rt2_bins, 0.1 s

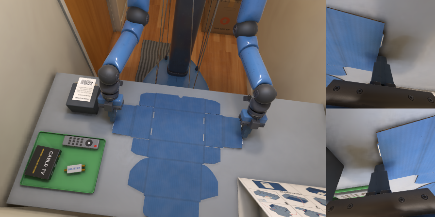R 601 -294 25, 41 0 -91, 0 100 0, 0. L 600 295 24, 41 1 -91, 0 100 1, 0. Base. Camera 923 -73 896, -41 0 -91, -11 99 5

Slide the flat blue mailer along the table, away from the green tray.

0 118 128 129 128 128 128 255 118 127 128 128 128 128 254 128 128 128
